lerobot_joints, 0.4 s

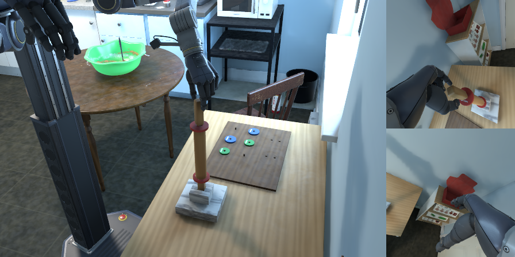R joints 54 99 -32 81 71 -115 18, 486 -341 718, 0 0 -100, 100 0 0, 96, tips 15 -12 123, 21 106 124, 4 106 125, -13 107 122, -28 104 102. L joints 32 94 -96 92 72 -52 36, 548 45 420, 0 0 -100, -85 53 0, 24, tips 15 -20 124, 15 -74 126, 6 -43 74, -10 -40 65, -22 -40 58. Torso joints 840. Base. Camera 1034 -708 933, -46 69 -56, 84 54 -4
{"right_j1.pos": 53.7, "right_j2.pos": 99.2, "right_j3.pos": -31.7, "right_j4.pos": 80.6, "right_j5.pos": 70.9, "right_j6.pos": -114.9, "right_j7.pos": 18.3, "right_grip.pos": 100, "right_thumb_x.pos": 14.9, "right_thumb_y.pos": -12.0, "right_thumb_z.pos": 123.1, "right_index_x.pos": 21.1, "right_index_y.pos": 105.6, "right_index_z.pos": 124.2, "right_middle_x.pos": 3.9, "right_middle_y.pos": 106.3, "right_middle_z.pos": 125.3, "right_ring_x.pos": -12.5, "right_ring_y.pos": 106.7, "right_ring_z.pos": 121.6, "right_little_x.pos": -28.2, "right_little_y.pos": 104.4, "right_little_z.pos": 102.2, "left_j1.pos": 32.3, "left_j2.pos": 93.7, "left_j3.pos": -96.0, "left_j4.pos": 92.4, "left_j5.pos": 72.3, "left_j6.pos": -51.9, "left_j7.pos": 36.1, "left_grip.pos": 25, "left_thumb_x.pos": 15.3, "left_thumb_y.pos": -19.5, "left_thumb_z.pos": 124.3, "left_index_x.pos": 15.0, "left_index_y.pos": -74.0, "left_index_z.pos": 125.6, "left_middle_x.pos": 6.4, "left_middle_y.pos": -43.3, "left_middle_z.pos": 73.7, "left_ring_x.pos": -9.9, "left_ring_y.pos": -39.8, "left_ring_z.pos": 65.1, "left_little_x.pos": -21.9, "left_little_y.pos": -39.9, "left_little_z.pos": 58.4, "t1.pos": 839.6, "forward.pos": 0.0, "left.pos": 0.0, "turn_left.pos": 0.0}

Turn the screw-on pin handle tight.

{"right_j1.pos": 53.7, "right_j2.pos": 99.2, "right_j3.pos": -31.7, "right_j4.pos": 80.5, "right_j5.pos": 70.9, "right_j6.pos": -114.8, "right_j7.pos": 18.2, "right_grip.pos": 100, "right_thumb_x.pos": 14.9, "right_thumb_y.pos": -12.0, "right_thumb_z.pos": 123.1, "right_index_x.pos": 21.1, "right_index_y.pos": 105.6, "right_index_z.pos": 124.3, "right_middle_x.pos": 3.9, "right_middle_y.pos": 106.3, "right_middle_z.pos": 125.3, "right_ring_x.pos": -12.6, "right_ring_y.pos": 106.7, "right_ring_z.pos": 121.6, "right_little_x.pos": -28.2, "right_little_y.pos": 104.3, "right_little_z.pos": 102.2, "left_j1.pos": 19.7, "left_j2.pos": 95.9, "left_j3.pos": -98.2, "left_j4.pos": 92.0, "left_j5.pos": 58.1, "left_j6.pos": -77.9, "left_j7.pos": 87.9, "left_grip.pos": 25, "left_thumb_x.pos": 15.4, "left_thumb_y.pos": -19.7, "left_thumb_z.pos": 124.3, "left_index_x.pos": 15.1, "left_index_y.pos": -73.8, "left_index_z.pos": 125.6, "left_middle_x.pos": 6.4, "left_middle_y.pos": -43.4, "left_middle_z.pos": 74.3, "left_ring_x.pos": -9.9, "left_ring_y.pos": -39.8, "left_ring_z.pos": 66.1, "left_little_x.pos": -20.9, "left_little_y.pos": -38.9, "left_little_z.pos": 59.4, "t1.pos": 839.0, "forward.pos": -0.2, "left.pos": 0.1, "turn_left.pos": 0.0}
